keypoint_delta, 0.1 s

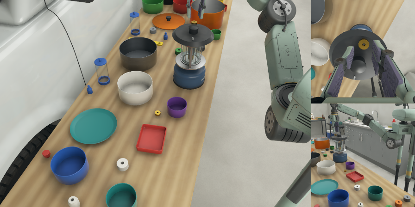R 159 531 1060, 0 100 0, 100 0 10, 36. Base. Camera 847, -1 71 70, 100 1 0

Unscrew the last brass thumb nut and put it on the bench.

R502501502502500523498500481 B500500500
